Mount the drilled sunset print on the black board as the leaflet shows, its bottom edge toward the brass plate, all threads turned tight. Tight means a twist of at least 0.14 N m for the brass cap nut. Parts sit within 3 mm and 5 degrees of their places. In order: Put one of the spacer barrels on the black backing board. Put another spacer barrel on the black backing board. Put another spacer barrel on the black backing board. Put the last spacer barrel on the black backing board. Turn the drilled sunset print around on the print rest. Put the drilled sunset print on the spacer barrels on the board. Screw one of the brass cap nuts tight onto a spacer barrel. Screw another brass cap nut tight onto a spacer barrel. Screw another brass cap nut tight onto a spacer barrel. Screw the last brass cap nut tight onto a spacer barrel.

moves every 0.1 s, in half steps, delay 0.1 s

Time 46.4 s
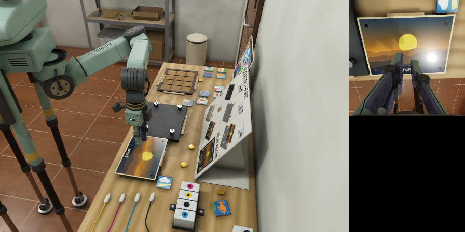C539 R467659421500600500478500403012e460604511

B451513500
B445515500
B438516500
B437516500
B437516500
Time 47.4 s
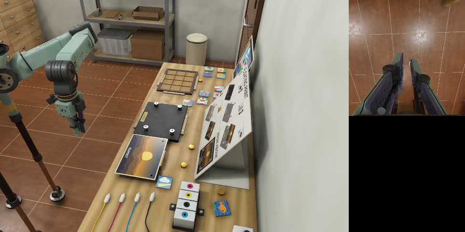C539 R409658431500600500478500403012e403603520

B488503500
hold
hold
hold
hold
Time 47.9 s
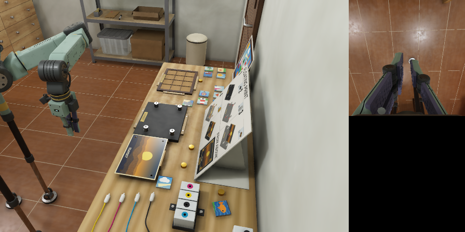C539 R405659431500600500478500403012e396604521

hold
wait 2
R498502498
R496506492496498502500
R494510486492494504500e500504500
R491514480490490506500e498498502
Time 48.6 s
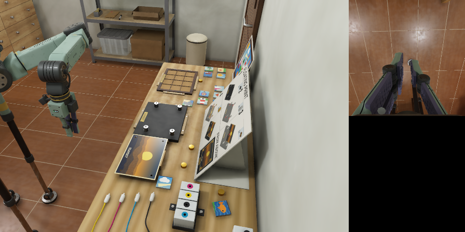C539 R404659430499600498479498402012e396604521

R487518472486488508500e498500504
R485520466484486510500e500504502
R481522459480482513500e500510504
R477524451478478515500e502512504
R475524447473474519500e500512506
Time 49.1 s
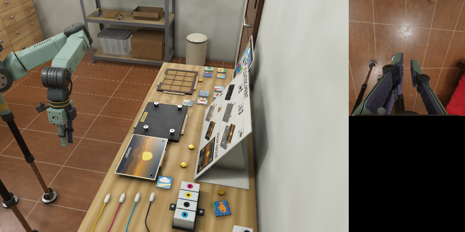C539 R400665422491598483493483402012e396605522

R474522443471472521500e498508506
R474518439469468525500e498514508
R474514435469464529500e500516508
R476510435467460533500e498514508
R478506433467456535500e498514512
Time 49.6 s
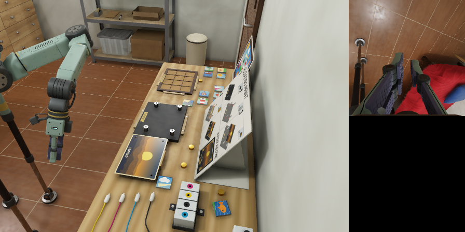C539 R393670406480587456527461412012e396607522

R484500436467454539500e500520508
R490494436465452543500e500524510
R500488442465450545500e498522510
R507482446463446551500e496522514
R515474450463446555500e498522510
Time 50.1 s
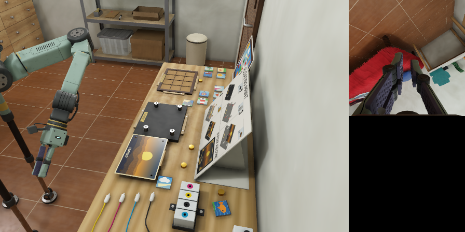C539 R390669389478560423574459446012e396612524

R527470457462446557500e500526508
R539466463460444557500
R549464473458444561500
R556464484456444563500e504534500
R564468496456446563500e504532498
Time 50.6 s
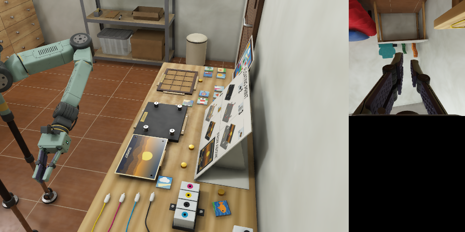C539 R399660379500523403600498500012e397618525

R570472506456448563500e504532498
R575482520456448563500e504534494
R575492532454448559500e508534492
R573502542455450555500e506534490
R571512552457450553500e504538494
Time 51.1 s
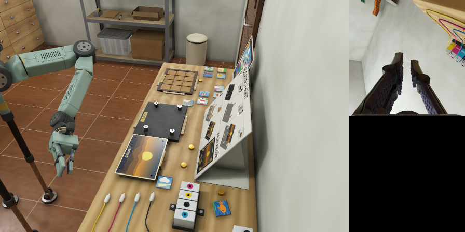C539 R420656385545494411572562532012e398628524

R564518560459452549500e504530494
R554528567461454543500e504528488
R546532571463454539500e504528488
R538536571465456535500e502534492
R530536571467460529500e500532492
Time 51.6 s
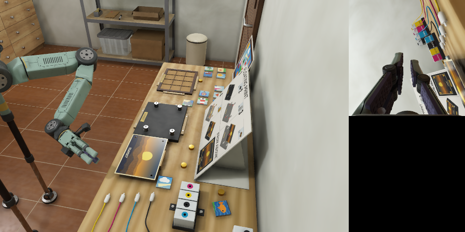C539 R433661400577491437533591527012e398634523

R522538571471462525500e500528490
R516534566475464521500e502522490
R510532560478468517500e502520490
R505528554480472513500e502516492
R501524546484474512500e502518492
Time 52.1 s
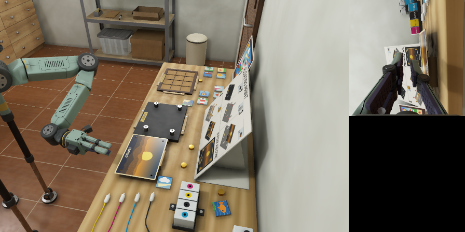C539 R437671418594496465507599510012e398640522

R499520540488478510500e500518492
R497516530490484506500e500514494
R497510524494488504500e500506498
R500506514496492502500e502502498
R500504506
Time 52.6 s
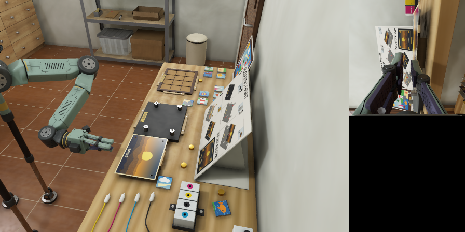C539 R437675427598500480500600501012e398643521

hold
hold
R502500500
R512508498500500502500
R522514497
R526518495500500502500
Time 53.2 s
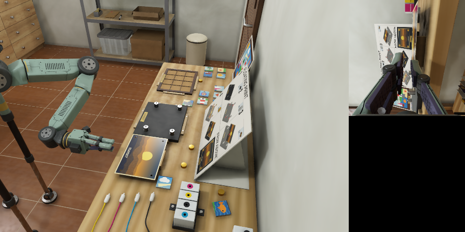C539 R438676427598500481500600500012e398644520

R528516495502500504500
R528512495
R528506495
R528504495
R528502495e504492496
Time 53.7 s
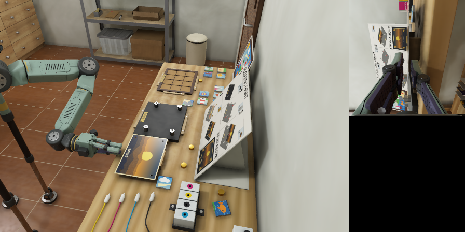C539 R445679425598502481498600501012e399644520

R524500497e504490496
R520500497e504490498
R514500498
R506500498
hold
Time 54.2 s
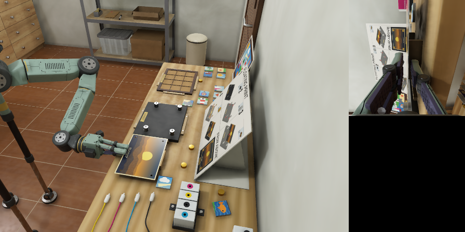C539 R451680424598502481498600501012e400643519

hold
R500500500500500500487
hold
hold
hold
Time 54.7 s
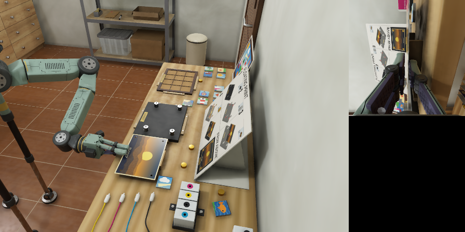C539 R452679424598502481498600501003e400643519

hold
hold
R500478500
R500456502
R504450512
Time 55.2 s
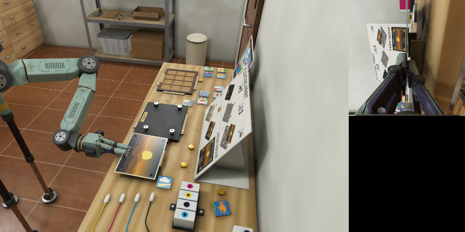C539 R452675424598503481497600501001e399640520

R509460526
R517476550e475464547
R522488569498500496500e464462561
R526496583
R526500587500500498500
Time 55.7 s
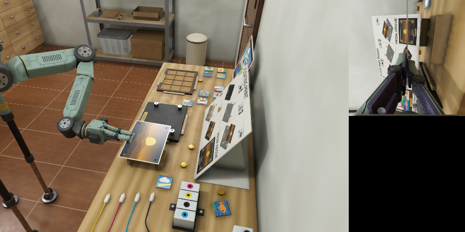C539 R455669436598501481499600500001e395633529

R526500585
R526500585e446464557
R528500587e449464547
R528498587500500498500e447468545
R526498587e447472541
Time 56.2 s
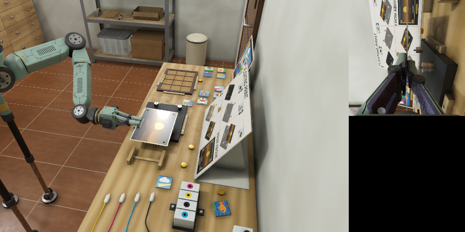C539 R463669459598501481499600500001e381625544

R524502587e447482537
R524502583e451486531
R522502573e461488523
R515508546500500498500e478500513
R507514522e492510506
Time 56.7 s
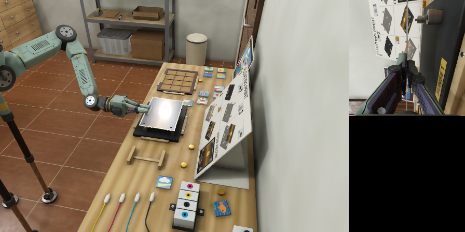C539 R469670479598500481500600500001e368619553

R502514506
hold
hold
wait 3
R502498500
hold
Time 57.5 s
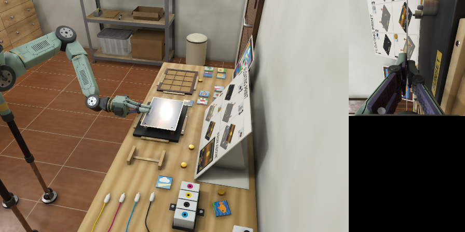C539 R469672481598500481500600500001e367621554

hold
hold
R500502500
R500506502
R500508502
R500508502
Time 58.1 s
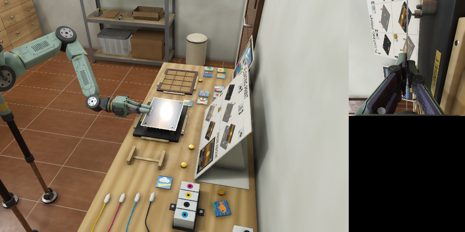C539 R469673481598500481500600500001e367621554

R498508500
R498508500
R500506500
R502506500
R500508500
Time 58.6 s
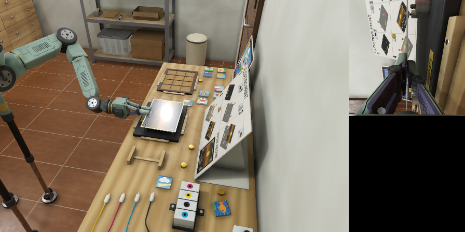C539 R469675481598500481500600500001e367623554

R500510500
R500510500
R500512500498500500500
hold
hold
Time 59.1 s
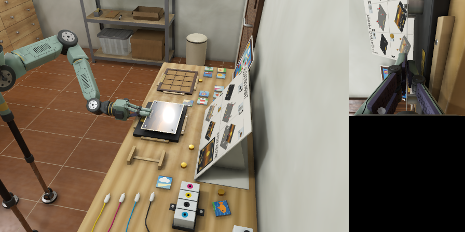C539 R469677481598500481500600500001e367626554

hold
R500500500500500502510
R500498500500500500503
R500496500500500500500
hold
